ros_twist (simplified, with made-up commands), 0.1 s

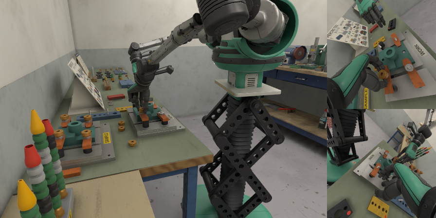R 441 -180 131, 0 1 -100, -35 94 1, 37, tips 15 21 124, 23 73 126, 6 73 125, -10 40 66, -22 39 60. L 438 78 97, 0 1 -100, -43 90 1, 33, tips 15 -22 124, 24 -71 125, 6 -70 125, -10 -41 65, -21 -39 59. Base. Camera 389 890 381, -5 -94 -33, -100 5 -1

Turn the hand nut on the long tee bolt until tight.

right_twist: {linear: {x: 0.000, y: 0.000, z: 0.000}, angular: {x: 0.00, y: 0.00, z: 0.00}}
right_gripper: {position: 0.038}
right_thumb: {thumb_x: 0.000, thumb_y: 0.000, thumb_z: 0.000}
right_index: {index_x: 0.000, index_y: 0.000, index_z: 0.000}
right_middle: {middle_x: 0.000, middle_y: 0.000, middle_z: 0.000}
right_ring: {ring_x: 0.000, ring_y: 0.000, ring_z: 0.000}
right_little: {little_x: 0.000, little_y: 0.000, little_z: 0.000}
left_twist: {linear: {x: -0.008, y: -0.009, z: -0.003}, angular: {x: 0.01, y: 0.00, z: 1.09}}
left_gripper: {position: 0.033}
left_thumb: {thumb_x: 0.000, thumb_y: 0.000, thumb_z: 0.000}
left_index: {index_x: 0.000, index_y: 0.000, index_z: 0.000}
left_middle: {middle_x: 0.000, middle_y: 0.000, middle_z: 0.000}
left_ring: {ring_x: 0.000, ring_y: 0.000, ring_z: 0.000}
left_little: {little_x: 0.000, little_y: 0.000, little_z: 0.000}
cmd_vel: {linear: {x: 0.000, y: 0.000}, angular: {z: 0.00}}
